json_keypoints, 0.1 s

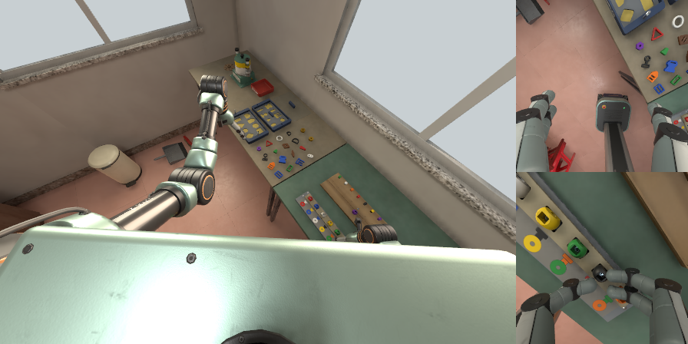R 216 -385 30, 0 0 -100, -5 -100 0, 11, tips 0 -15 130, 12 13 131, -12 13 130. L 598 164 261, 0 0 -100, 0 -100 0, 126, tips 0 75 145, 12 -74 147, -12 -74 147. Base. Camera 117 2 853, 47 2 -88, 5 -100 0
{"right": {"points": [215.7, -384.8, 150.4, 216.5, -369.0, 30.4, 214.8, -400.3, 30.4], "thumb": [0.0, -15.1, 129.5], "index": [11.5, 13.5, 130.5], "middle": [-11.5, 13.2, 130.2]}, "left": {"points": [598.7, 164.3, 381.5, 598.4, 91.4, 261.4, 598.4, 237.5, 261.6], "thumb": [0.0, 75.1, 145.4], "index": [11.5, -74.1, 146.5], "middle": [-11.5, -74.1, 146.5]}, "base": [0.0, 0.0, 0.000]}

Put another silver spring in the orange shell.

{"right": {"points": [216.2, -385.6, 151.9, 216.9, -369.6, 31.9, 215.3, -401.4, 31.9], "thumb": [0.0, -15.6, 129.5], "index": [11.5, 14.1, 130.5], "middle": [-11.5, 13.8, 130.2]}, "left": {"points": [598.6, 164.4, 381.5, 598.5, 91.3, 261.5, 598.4, 237.4, 261.5]}, "base": [-0.1, -0.3, 0.000]}
